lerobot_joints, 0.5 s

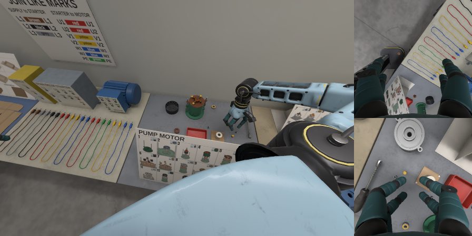R joints 81 98 -110 115 -96 75 113, 270 -438 121, -23 3 -97, 9 100 1, 25, tips 18 -21 131, 19 20 131, -19 21 131, -19 -21 131. L joints 136 82 -123 113 -80 100 29, 398 383 354, 0 0 -100, 100 0 0, 112, tips 19 66 131, 19 -66 131, -19 -66 131, -19 66 131. Torso joints 848. Base. Head -26 57. Camera 115 -30 685, 49 -23 -84, -43 -90 0
{"right_j1.pos": 80.8, "right_j2.pos": 97.7, "right_j3.pos": -110.3, "right_j4.pos": 115.0, "right_j5.pos": -95.7, "right_j6.pos": 75.2, "right_j7.pos": 112.9, "right_grip.pos": 22, "right_thumb_x.pos": 18.2, "right_thumb_y.pos": -20.7, "right_thumb_z.pos": 130.9, "right_index_x.pos": 18.6, "right_index_y.pos": 20.4, "right_index_z.pos": 131.2, "right_middle_x.pos": -18.6, "right_middle_y.pos": 20.7, "right_middle_z.pos": 131.0, "right_ring_x.pos": -18.6, "right_ring_y.pos": -20.7, "right_ring_z.pos": 131.3, "left_j1.pos": 136.2, "left_j2.pos": 82.4, "left_j3.pos": -123.1, "left_j4.pos": 112.5, "left_j5.pos": -79.9, "left_j6.pos": 99.7, "left_j7.pos": 29.3, "left_grip.pos": 100, "left_thumb_x.pos": 18.6, "left_thumb_y.pos": 66.1, "left_thumb_z.pos": 131.0, "left_index_x.pos": 18.6, "left_index_y.pos": -66.1, "left_index_z.pos": 131.0, "left_middle_x.pos": -18.6, "left_middle_y.pos": -66.1, "left_middle_z.pos": 131.0, "left_ring_x.pos": -18.6, "left_ring_y.pos": 66.1, "left_ring_z.pos": 131.0, "t1.pos": 848.2, "forward.pos": 0.0, "left.pos": 0.0, "turn_left.pos": 0.0, "pan.pos": -25.8, "tilt.pos": 57.3}

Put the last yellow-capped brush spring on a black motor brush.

{"right_j1.pos": 74.8, "right_j2.pos": 96.0, "right_j3.pos": -116.1, "right_j4.pos": 104.5, "right_j5.pos": -87.4, "right_j6.pos": 66.6, "right_j7.pos": 120.8, "right_grip.pos": 22, "right_thumb_x.pos": 18.2, "right_thumb_y.pos": -20.8, "right_thumb_z.pos": 130.9, "right_index_x.pos": 18.6, "right_index_y.pos": 20.5, "right_index_z.pos": 131.2, "right_middle_x.pos": -18.6, "right_middle_y.pos": 20.8, "right_middle_z.pos": 131.0, "right_ring_x.pos": -18.6, "right_ring_y.pos": -20.8, "right_ring_z.pos": 131.3, "left_j1.pos": 136.1, "left_j2.pos": 82.3, "left_j3.pos": -123.1, "left_j4.pos": 112.5, "left_j5.pos": -79.9, "left_j6.pos": 99.7, "left_j7.pos": 29.3, "left_grip.pos": 100, "left_thumb_x.pos": 18.6, "left_thumb_y.pos": 66.1, "left_thumb_z.pos": 131.0, "left_index_x.pos": 18.6, "left_index_y.pos": -66.1, "left_index_z.pos": 131.0, "left_middle_x.pos": -18.6, "left_middle_y.pos": -66.1, "left_middle_z.pos": 131.0, "left_ring_x.pos": -18.6, "left_ring_y.pos": 66.1, "left_ring_z.pos": 131.0, "t1.pos": 848.2, "forward.pos": -0.1, "left.pos": 0.0, "turn_left.pos": 0.0, "pan.pos": -25.6, "tilt.pos": 57.3}
